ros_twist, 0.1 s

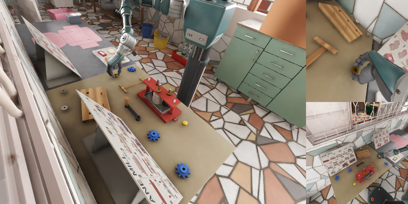R 443 -294 22, 0 -1 -100, 98 -18 0, 22, tips 15 28 125, 24 66 125, 6 65 125, -10 41 66, -21 39 59. Base. Camera 913 372 592, -58 -41 -71, -67 74 11

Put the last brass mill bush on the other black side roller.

twist: {linear: {x: 0.000, y: 0.000, z: 0.000}, angular: {x: 0.00, y: 0.00, z: 0.00}}
gripper: {position: 0.007}
thumb: {thumb_x: 0.000, thumb_y: 0.044, thumb_z: 0.002}
index: {index_x: 0.001, index_y: 0.034, index_z: 0.001}
middle: {middle_x: 0.000, middle_y: 0.032, middle_z: 0.002}
ring: {ring_x: 0.000, ring_y: 0.000, ring_z: 0.000}
little: {little_x: 0.000, little_y: 0.000, little_z: 0.000}
cmd_vel: {linear: {x: 0.000, y: 0.000}, angular: {z: 0.00}}
